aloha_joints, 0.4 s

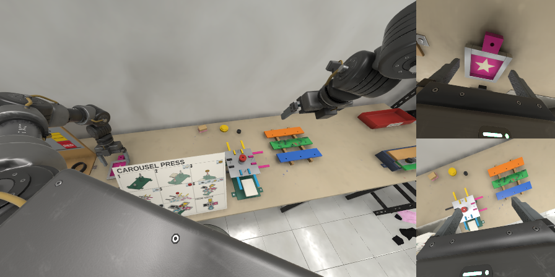R joints 121 26 -107 113 -70 -2 -26, 570 -153 404, 44 10 -89, 37 -93 8, 110. L joints 75 69 -122 68 -62 21 -59, 300 632 39, -30 -17 -94, 51 -86 0, 110. Torso joints 888. Base. Head 20 52. Camera 121 26 727, 58 21 -78, 34 -94 0
[1.307, 1.213, -2.137, 1.194, -1.076, 0.371, -1.036, 1.00, 2.104, 0.462, -1.860, 1.968, -1.214, -0.027, -0.454, 1.00, 0.888, 0.000, 0.000, 0.000, 0.350, 0.902]

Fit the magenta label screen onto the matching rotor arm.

[1.250, 1.178, -2.134, 1.146, -1.028, 0.393, -1.032, 1.00, 2.104, 0.462, -1.860, 1.968, -1.214, -0.027, -0.454, 1.00, 0.888, 0.000, 0.000, 0.000, 0.348, 0.902]
